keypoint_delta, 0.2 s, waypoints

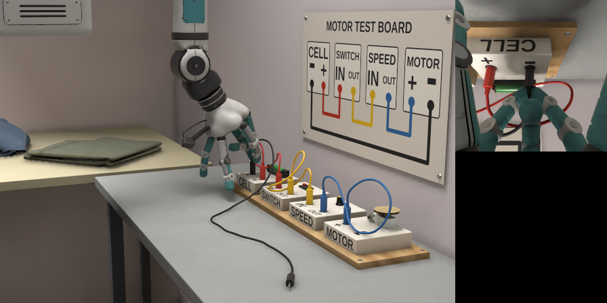R 49 308 1472, 51 84 20, 41 -44 80, 75, tips 0 -107 138, 111 -36 129, 0 8 146, 12 -17 93, -11 1 147. Base. Camera 383, 0 20 98, 100 1 0

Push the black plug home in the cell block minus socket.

R501499500498502497502498504i500500500m490490491r500500500l515506490
